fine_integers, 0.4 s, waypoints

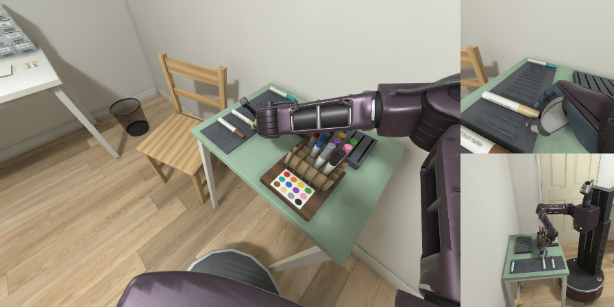R 557 55 19, 27 47 -84, 86 -50 0, 13, tips 13 21 104, 13 57 105, 6 36 62, -8 34 56, -18 33 50. Base. Camera 123 20 409, 59 17 -79, 28 -96 0
55685,5521,1889,-23997,-13788,-7103,1274,1252,2138,10415,1316,5724,10498,551,3619,6229,-808,3406,5551,-1789,3254,4981,0,0,0

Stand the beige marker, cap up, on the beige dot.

55577,5538,1741,-23634,-13537,-7648,474,1261,2701,10418,1346,5137,10507,549,3627,6247,-814,3414,5499,-1767,3258,4988,10,22,1
